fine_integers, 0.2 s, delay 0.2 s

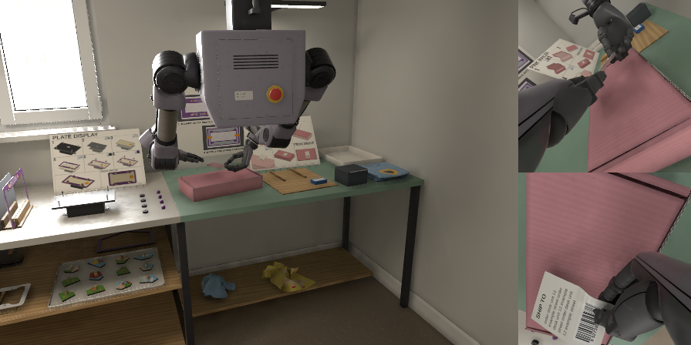R 597 -6 129, 4 97 -24, -10 -23 -97, 0, tips 15 44 123, 21 53 125, 5 52 125, -11 48 122, -28 49 109. L 595 193 113, 16 -16 -98, -38 90 -21, 29, tips 55 -104 75, 30 -143 97, 5 -153 102, -20 -145 97, -44 -122 85. Base. Camera -1141 243 610, 93 -22 -29, -23 -97 -2
59651,-607,12949,-18079,1214,370,0,1495,4413,12283,2093,5283,12484,500,5218,12502,-1079,4751,12168,-2842,4877,10950,59454,19345,11255,-6129,29433,-2815,2941,5525,-10392,7464,3029,-14324,9712,500,-15342,10179,-2014,-14501,9712,-4421,-12173,8538,0,0,0

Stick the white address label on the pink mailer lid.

60326,-312,11571,-18386,2079,1418,0,1496,4304,12287,2093,5384,12487,500,5321,12505,-1079,4901,12168,-2842,5027,10949,60590,17215,10294,-6230,29316,-2808,2959,5514,-10398,7462,2999,-14276,9776,500,-15303,10214,-2021,-14520,9665,-4424,-12158,8529,0,4,0
